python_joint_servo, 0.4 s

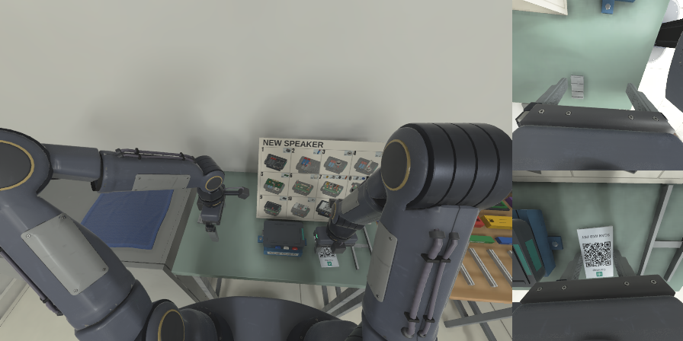R joints -35 36 -43 130 10 22 -17, 340 -210 14, 0 0 -100, 10 -99 0, 57. L joints 16 27 38 119 -44 56 -40, 374 146 102, 0 0 -100, -100 0 0, 110. Torso joints 531. Base. Camera 52 6 694, 68 4 -73, 7 -100 0
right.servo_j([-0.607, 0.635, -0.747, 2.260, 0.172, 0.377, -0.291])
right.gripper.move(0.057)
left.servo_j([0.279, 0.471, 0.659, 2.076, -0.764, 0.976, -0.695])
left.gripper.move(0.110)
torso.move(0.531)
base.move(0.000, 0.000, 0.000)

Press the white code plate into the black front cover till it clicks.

right.servo_j([-0.692, 0.573, -0.807, 2.255, 0.114, 0.458, -0.299])
right.gripper.move(0.047)
left.servo_j([0.278, 0.472, 0.658, 2.077, -0.766, 0.974, -0.694])
